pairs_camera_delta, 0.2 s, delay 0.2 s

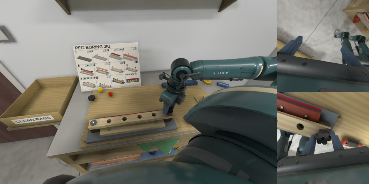R 141 80 495, 0 74 67, 76 -43 48, 41. L -558 280 -2, 0 74 67, 81 -39 44, 110. Base. Head -36 42. Camera 496, 0 -74 -67

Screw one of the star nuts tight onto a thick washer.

R: rotation rx=+0.0 ry=+15.6 rz=+14.0 grip=-10 | L: position x=+0 y=+0 z=+0 | base forward=+0 left=+0 turn_left=+0.0
